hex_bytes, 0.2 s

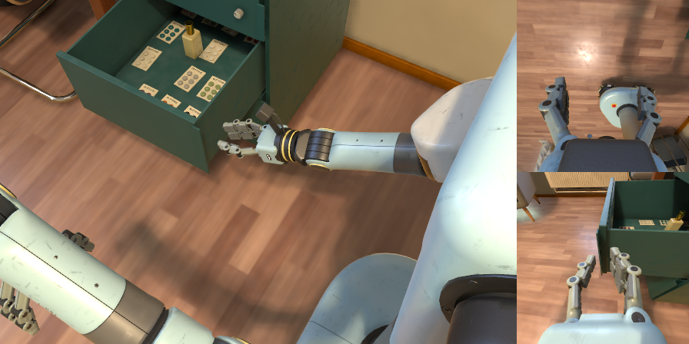R -88 889 594, -85 37 37, 40 0 92, 26. L -298 684 213, 0 100 0, 52 0 86, 104. Camera 1063, -2 87 50, 100 2 0

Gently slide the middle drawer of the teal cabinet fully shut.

7F678A8988117C9809BFC800800800800800800000
